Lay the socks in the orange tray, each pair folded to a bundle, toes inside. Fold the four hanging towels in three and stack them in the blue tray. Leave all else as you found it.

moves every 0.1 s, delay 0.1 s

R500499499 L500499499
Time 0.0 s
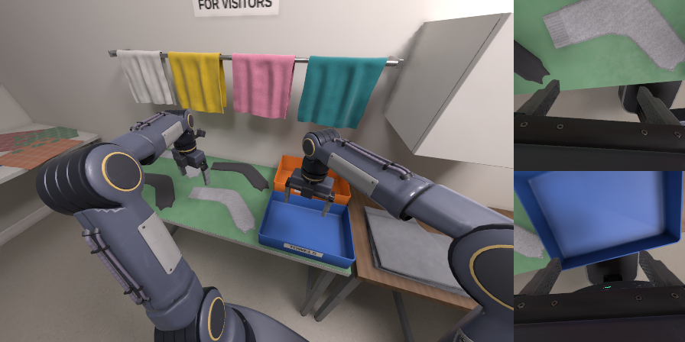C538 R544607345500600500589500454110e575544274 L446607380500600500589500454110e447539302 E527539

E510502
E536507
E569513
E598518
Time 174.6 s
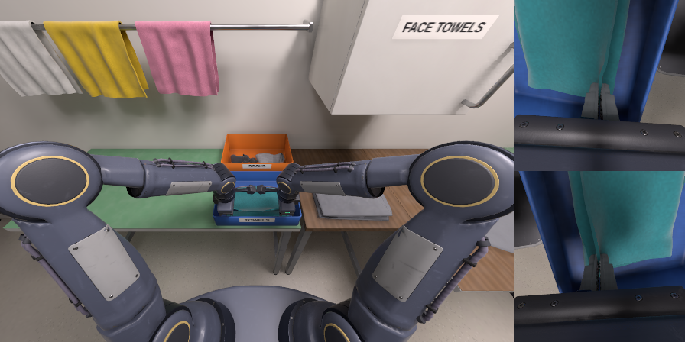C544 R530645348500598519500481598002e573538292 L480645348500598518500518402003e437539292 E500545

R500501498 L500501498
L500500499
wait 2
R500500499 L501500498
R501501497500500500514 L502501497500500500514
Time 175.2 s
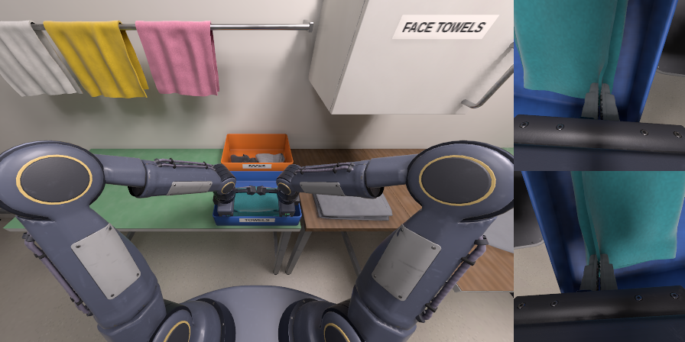C544 R530646347500598518500482598002e572538293 L480646347500599517500517401003e437539293 E500545

R502501496
L501499498
R500499499
R500498500499500500500
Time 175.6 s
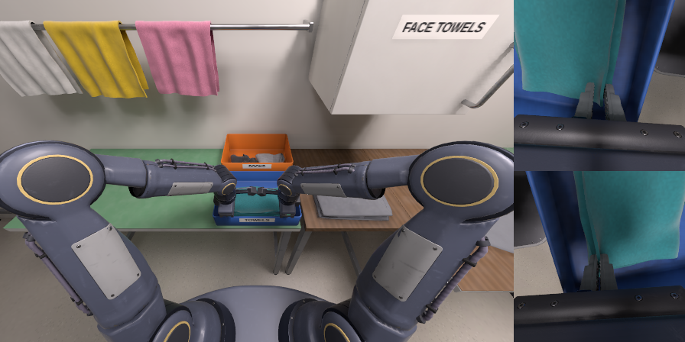C544 R531646347500598518500482598007e573538293 L480646347500599517500517401017e438539293 E500545

L500499499
R500499499 L500499499499500500500
R500499498499500500500
R500499499 L500499499499500500500
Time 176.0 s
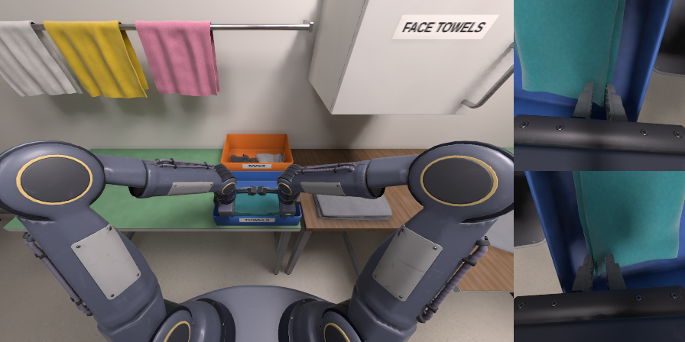C544 R531646347500599517500483599016e573538293 L480646347500599516500516401017e438539293 E500545

R500496500 L500496499
R500492500 L500492500
R500486500 L499486501
R500482501500500500504 L499482501500500500504
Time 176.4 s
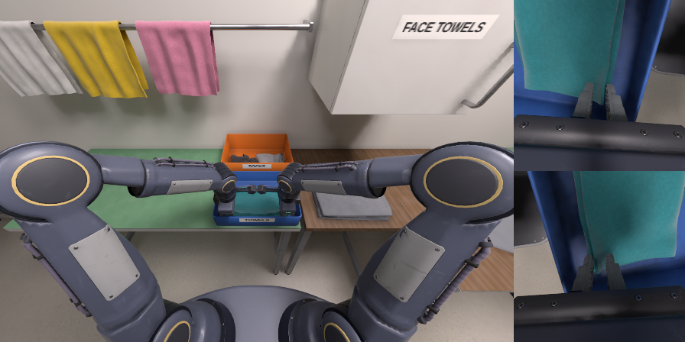C544 R531644347500599516500484599016e573538292 L480644347500599516500516401017e437539292 E500545

R500477504501499501500 L500477503501500499500
R500474506504499503507 L501473506504501497507
R500470509506499505500 L500470509506501495500
R500469510506499505510 L500470511506501495510
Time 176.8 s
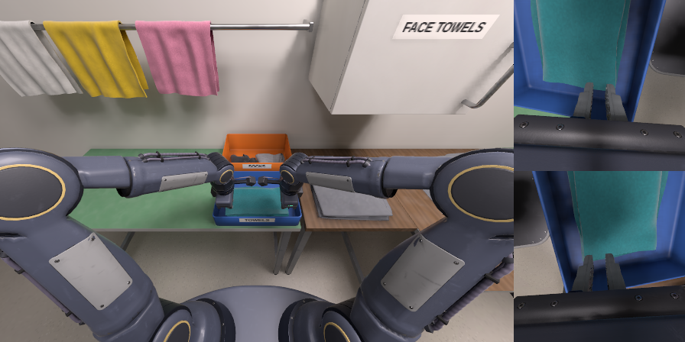C544 R531634349497598519500481598022e576537287 L480634349503598519500519402022e435537287 E500545

R500469514507499505500 L500469514507501495500
R500472515509498505503 L500472515509502495503
R500473517511498505500 L500473517511502494500
R500474518511498506503 L500474518511502494503
